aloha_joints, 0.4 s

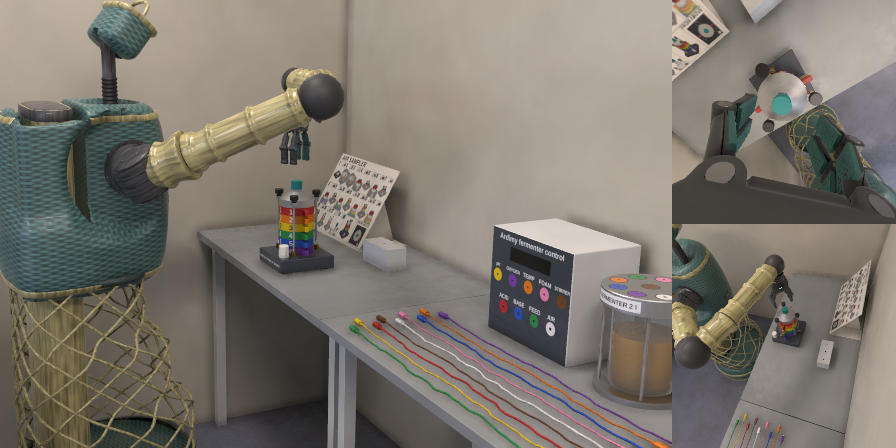R joints 121 39 79 116 -64 -88 127, 597 -63 343, 0 1 -100, -79 -61 -1, 77. Torso joints 570. Base. Camera -618 -2487 780, 48 85 -23, 87 -49 2
[2.119, 0.677, 1.386, 2.032, -1.122, -1.530, 2.220, 0.68, 0.570, 0.000, 0.000, 0.000]

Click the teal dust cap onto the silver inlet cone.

[2.179, 0.678, 1.422, 2.007, -1.046, -1.595, 2.211, 1.00, 0.569, 0.000, 0.000, 0.000]
